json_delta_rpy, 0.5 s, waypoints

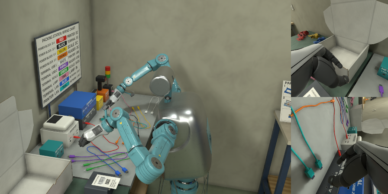R 578 -236 97, 61 -6 -79, 9 100 -1, 25, tips 15 17 124, 16 71 126, 6 44 74. L 478 401 213, 50 -28 -82, -50 -87 0, 14, tips 15 -26 124, 15 -68 126, 7 -43 74. Base. Camera -8 1522 974, 17 -90 -40, -98 -20 4

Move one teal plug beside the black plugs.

{"right": {"position": {"x": 18.5, "y": 20.5, "z": -55.1}, "rotation": {"roll": -0.2, "pitch": -7.3, "yaw": -1.5}, "grip": 0.17, "thumb": {"thumb_x": -0.8, "thumb_y": 8.0, "thumb_z": 0.3}, "index": {"index_x": 0.0, "index_y": -2.5, "index_z": -0.2}, "middle": {"middle_x": 0.0, "middle_y": 0.0, "middle_z": 1.0}}, "left": {"position": {"x": 0.1, "y": -0.1, "z": 0.0}, "thumb": {"thumb_x": 0.4, "thumb_y": 0.3, "thumb_z": 0.4}, "index": {"index_x": 0.5, "index_y": -0.1, "index_z": 0.1}, "middle": {"middle_x": -0.1, "middle_y": 0.0, "middle_z": 0.1}}}
